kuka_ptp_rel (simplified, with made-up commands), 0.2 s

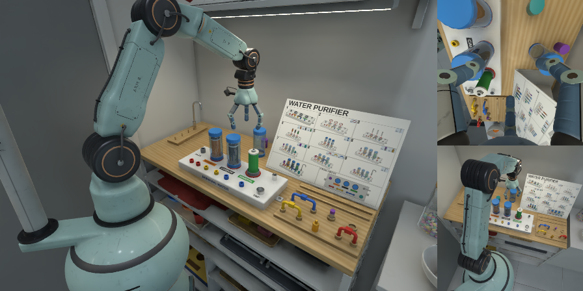R joints 57 24 93 7 59 15, 283 -429 195, 1 0 -100, 25 -97 0, 91, tips 0 -53 146, 46 27 147, -46 27 147. Torso joints 292. Base. Camera -599 -226 591, 87 -9 -48, -13 -99 -5

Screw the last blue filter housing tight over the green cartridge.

PTP_REL {A1 -0.29, A2 2.48, A3 -3.34, A4 -0.18, A5 0.63, A6 -19.53}
GRIP(91.9)
